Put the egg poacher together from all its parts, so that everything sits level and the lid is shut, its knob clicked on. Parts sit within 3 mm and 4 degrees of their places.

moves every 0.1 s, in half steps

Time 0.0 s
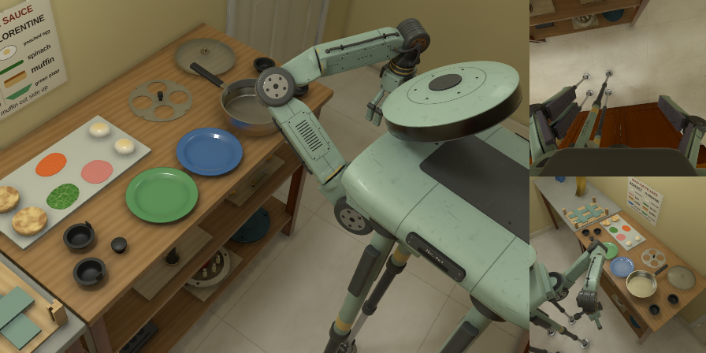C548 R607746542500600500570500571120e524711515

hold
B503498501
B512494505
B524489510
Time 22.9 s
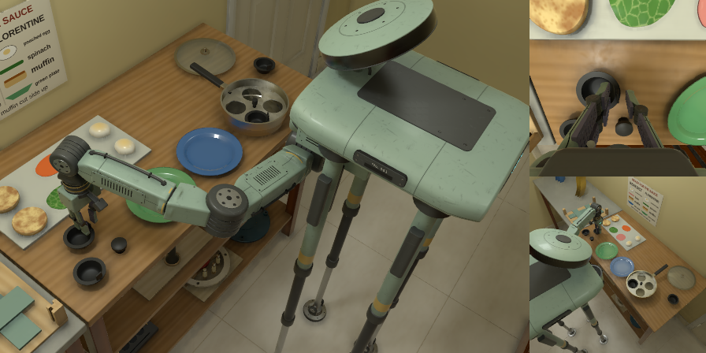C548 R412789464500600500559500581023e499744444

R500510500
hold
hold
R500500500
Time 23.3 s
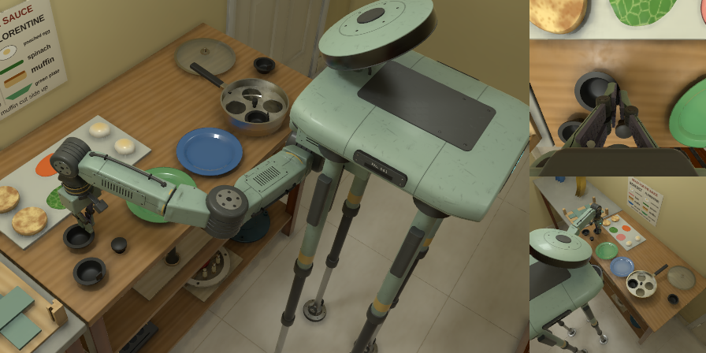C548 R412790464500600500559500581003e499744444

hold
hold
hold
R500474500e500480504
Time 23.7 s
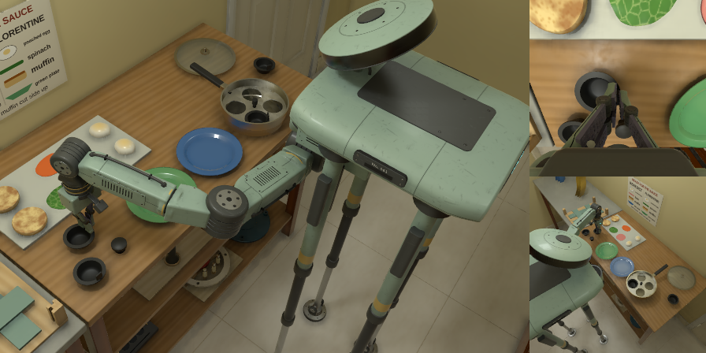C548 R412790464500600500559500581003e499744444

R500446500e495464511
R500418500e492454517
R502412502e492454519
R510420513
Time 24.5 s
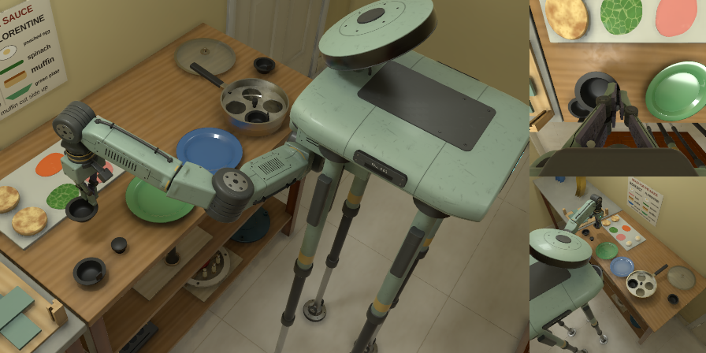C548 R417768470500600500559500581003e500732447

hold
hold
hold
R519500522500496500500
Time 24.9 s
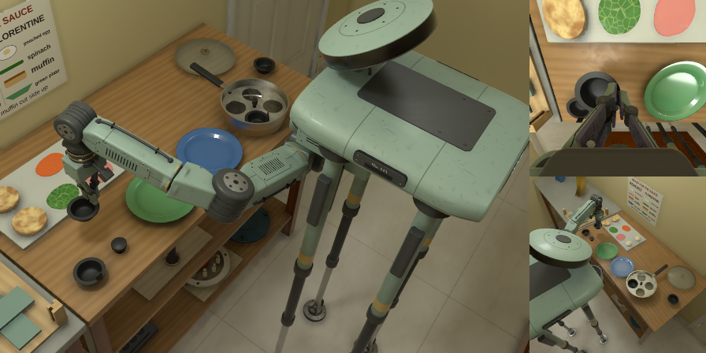C548 R417768470500600500558500581003e500732446

R538500546500492500500e521492487
R556498566500488500500e526488485
R568498579500486498500e528490485
R573500586500486498500e527490487
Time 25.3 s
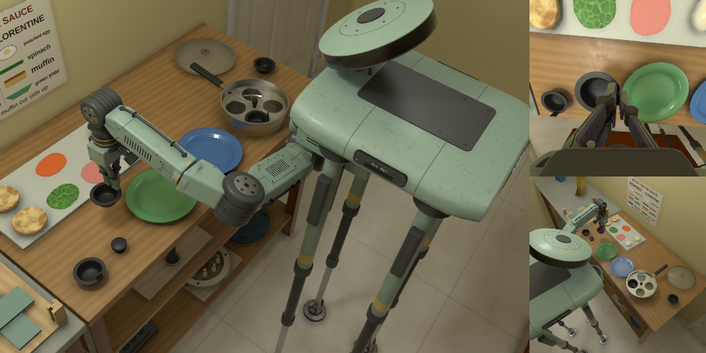C548 R428768482499600499552501585003e506731443

R573500586502486498500e521488491
R573498586502486498500e516486496
R575498588502484498500e512482501
R573500588502484498500e507480505
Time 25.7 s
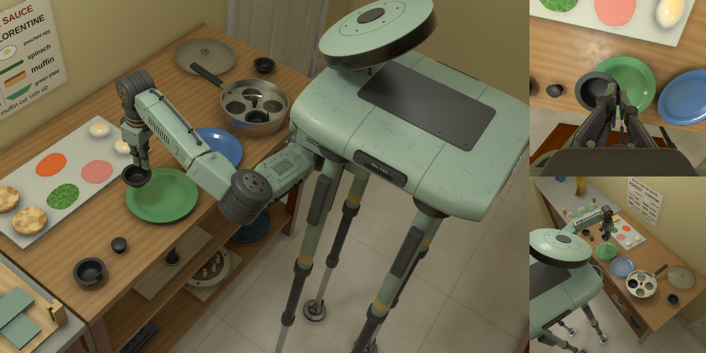C548 R446768502500600499541501591003e510727442

R573500588502486500500e503478508
R573498586502486500500e499474512
R575498588502486498500e484490514
R573500588502486498500e468502520
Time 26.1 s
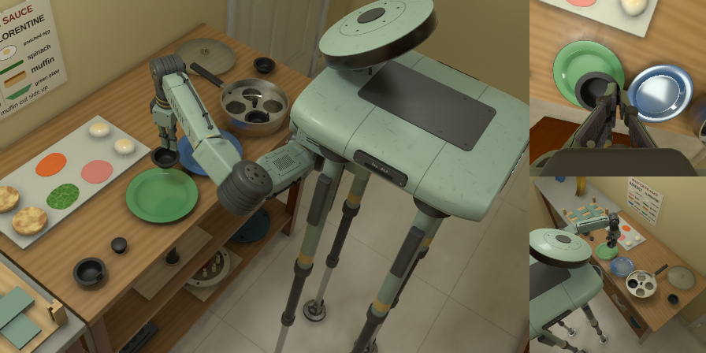C548 R461767520500600500532501595003e509723445

R573500588502486498500
R575500588500484498500e462490533
R573500586500484500500e454494538
R573500588502486500500e445500545
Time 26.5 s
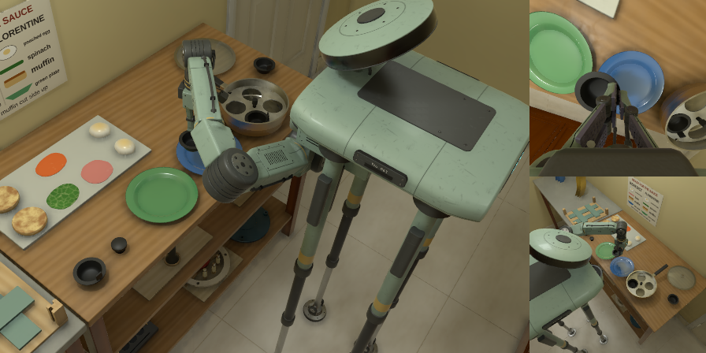C548 R475768536499600499522501598003e501721451

R573498586502486498500e444494555
R573500586502486498500e441494565
R573500588502486498500e439494576
R573500588502486500500e430506589
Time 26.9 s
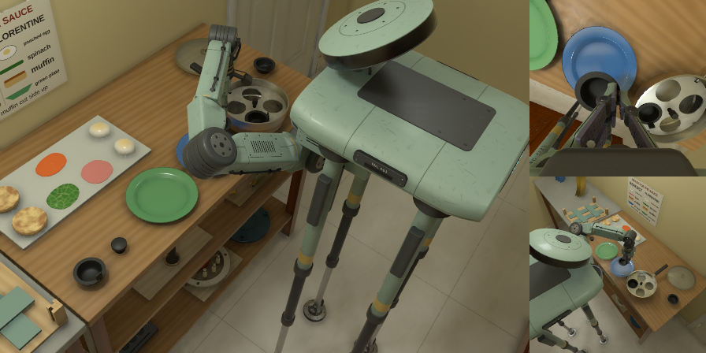C548 R493768556500600499511501599003e489720465

R573498588502486500500e428512603
R575500588502484500500e435510614
R575500588500484498500e448500621
R573500588500486498500e459500628
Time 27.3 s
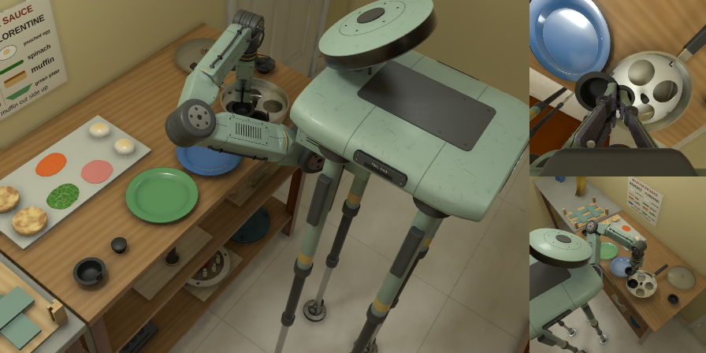C548 R506768572500600499501501600003e476720489

R573498588502486500500e467504631
R570500584502486500500e481502625
R568500581502486500500e492500620
R559500570502488500500e498506605
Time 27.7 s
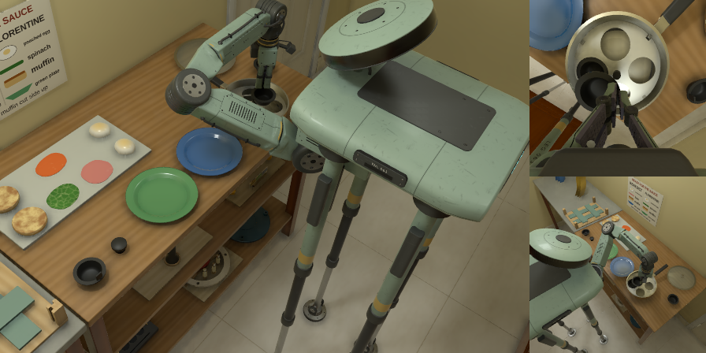C548 R523768592500600499489501599003e472720516

R547500557502490500500e506500582
R535500542e510490553
R523500527502496500500e510490531
R512498513
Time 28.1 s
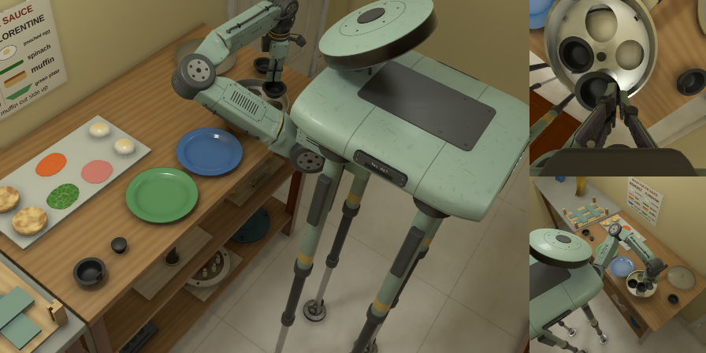C548 R530768599500600500485500599003e474719529

R503498506
hold
hold
hold
R500520498
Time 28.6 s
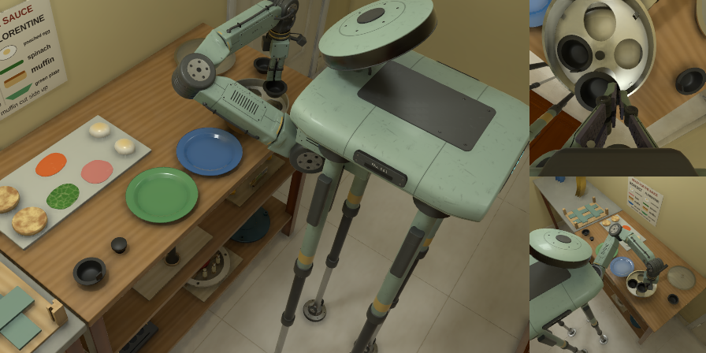C548 R530767600500600500485500599003e474719530

R502540498
R500552498
R500554500
R500552498
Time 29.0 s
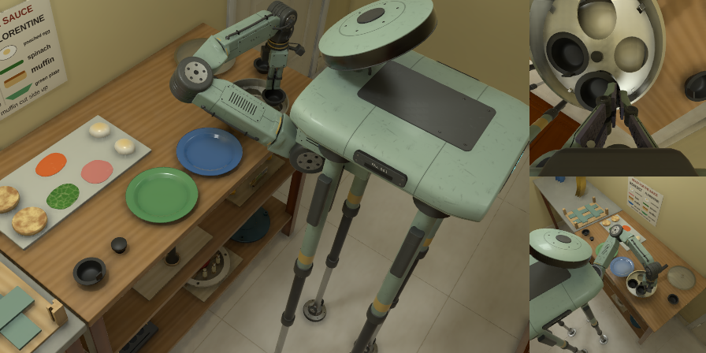C548 R530776599500600500485500599003e472723531

R502546500
R500536500
R500526500
R500516498
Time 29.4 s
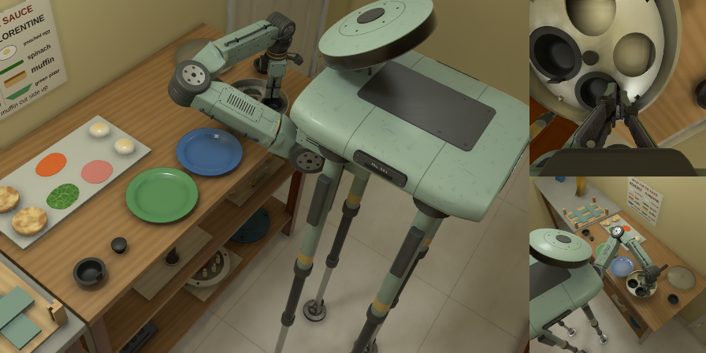C548 R530785599500600500485500599003e471726531

R500508500500500500514
R500502500500500500512
hold
hold
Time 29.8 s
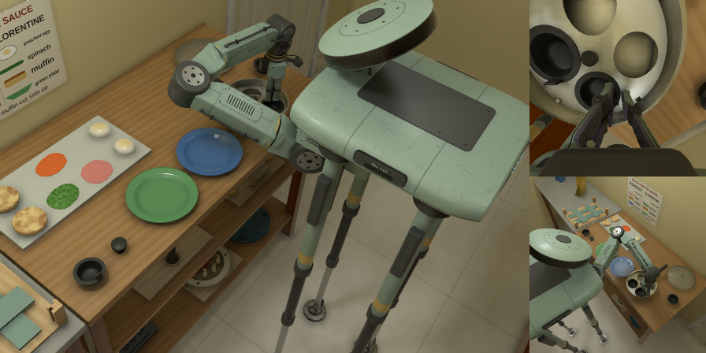C548 R530787599500600500485500599012e471727531

hold
hold
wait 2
R500476500e506484497
R500450504500498500508e510472497
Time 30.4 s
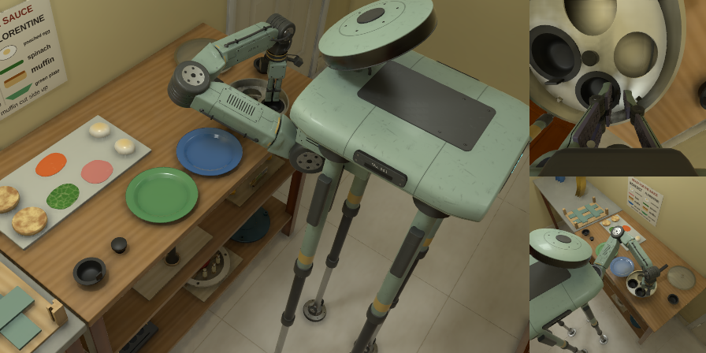C548 R530785599500600500485500599018e471726531

R500436518500494500500
R498440536498490500500e510492533
R496464565498484500500e512512563
R494490589500482500500
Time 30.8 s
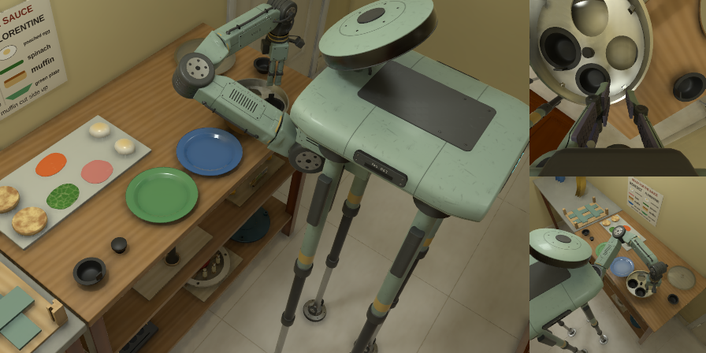C548 R530773607500600500478500597026e474723537

R496502601500482500500
R496502603500480500500
R496510599500480502500
R494518589502482502500
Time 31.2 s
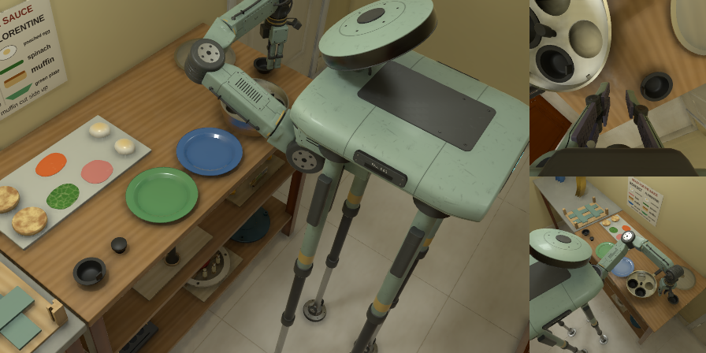C548 R530773626501600498466502594026e480724554

R496530571502484502500
R496540553502486500500
R498536534502490500500e506512519
R498528520502494502500
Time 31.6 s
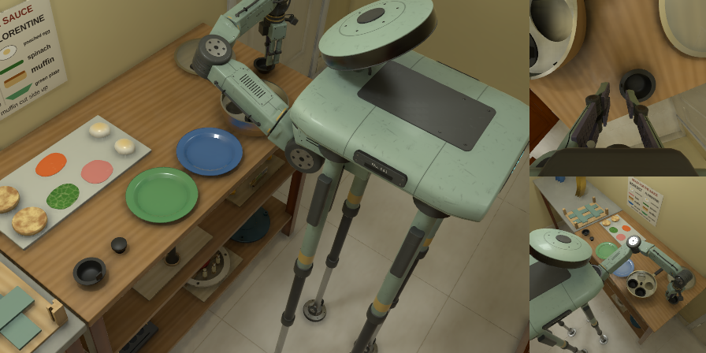C548 R529780640501600498455502589026e484727563

R499514510
hold
R500502502
hold
hold
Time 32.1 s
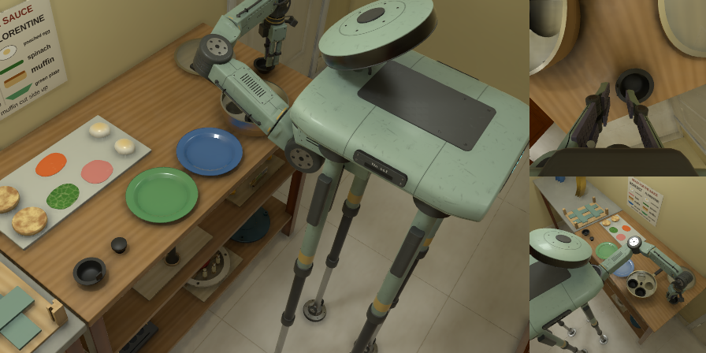C548 R529782641500600499454501589026e484728564

hold
R500500500500508500500
R500500500500520500500
R500500500500536500500
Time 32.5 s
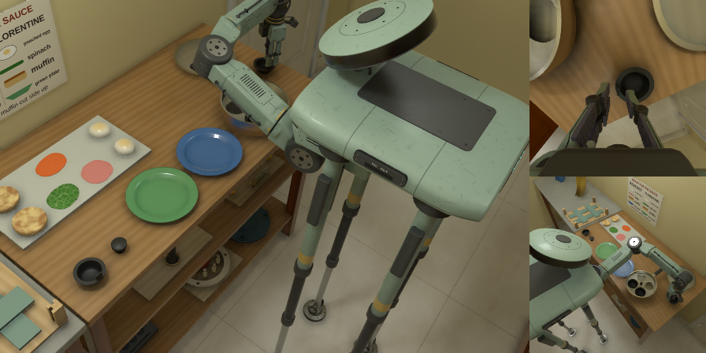C548 R529782641500600499460501592026e484728564

R500500500500548500500
R500500500500558498500e496510500
R500500500500564498500
R500500500502566500500
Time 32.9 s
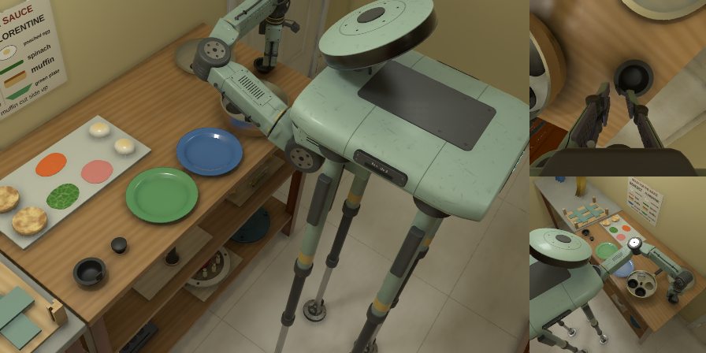C548 R529782641500600500506500600026e483731564

R500502500502568500500
R500502500500568500500e498514504
R500500500500568500500
R502500500500568500500
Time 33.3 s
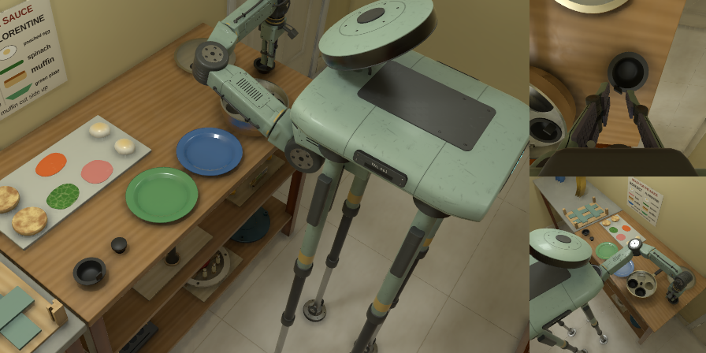C548 R529782641500600500554500584026e482735565

R502500500500568500500e498512504
R500500500500566500500
R500500500500568500500
R500502500500568500500e498512502
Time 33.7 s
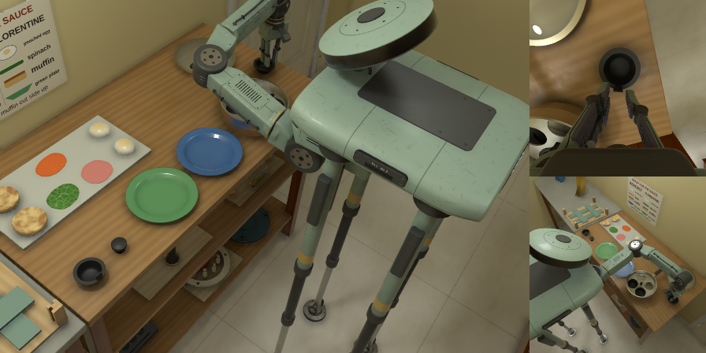C548 R529783641501600500587500549026e482738566

R500502500500568500500
R500500500500570500500
R500500500500568500500e500510504
R500502500500566500500
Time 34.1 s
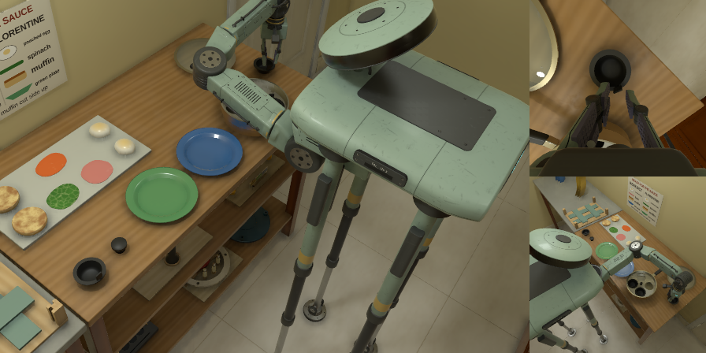C548 R529783641500600500600500500026e482740566

R500500500502566500500e500490496
R500500500502568500500e501478494
R500500498500568502500
R500500500500568500500
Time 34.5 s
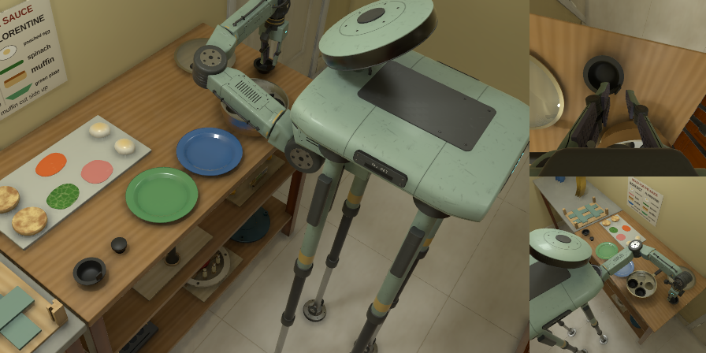C548 R529783641500600500588500452026e482739566

R500500500500568500500e498512502
R500500500500566500500
R502502500500564500500e500506502
R500506500500550500500
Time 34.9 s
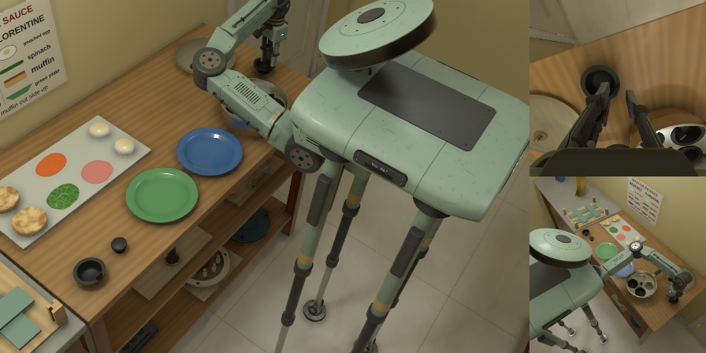C548 R529783641500600500556500417026e482741567

R500514500500536500500
R500528500500518500500
R500538500500506500474
R500530500
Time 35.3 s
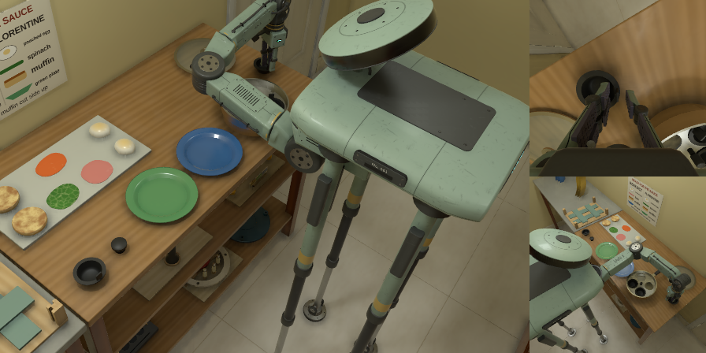C548 R529789641501600500546500411024e481745567

R500514500
R500502500
hold
hold
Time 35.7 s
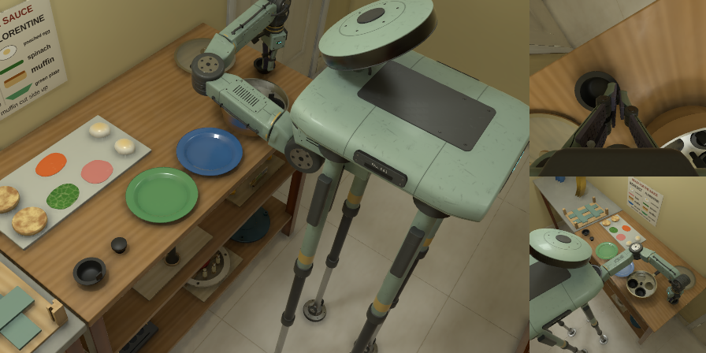C548 R529790641500600500546500411003e481746567

hold
hold
hold
R500472500
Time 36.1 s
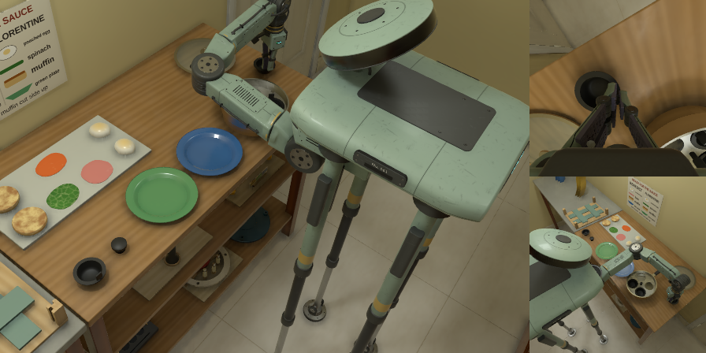C548 R529790641501600500546500411003e481746567

R500442500e507450495
R500414498500504500500e513420488
R497402490500508500500e512426486
R485420461500512500500e492458467
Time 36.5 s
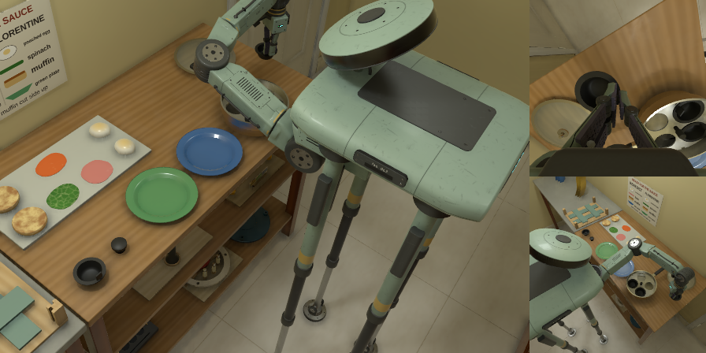C548 R529771640501600500543500410003e483733565

R471454429500514500500e469484439
R463480406500514500500e454502419
R459494396500514500500e456490400
R459502396498512500500e463482392
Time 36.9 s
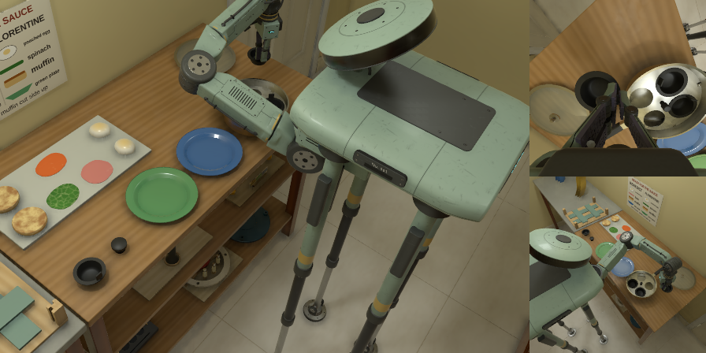C548 R522767623500600502534501406003e475730549

R459502394498512498500e467496391
R459502392498514498500e469514395
R457502394498514500500e479506388
R459502396498514500500e490496382
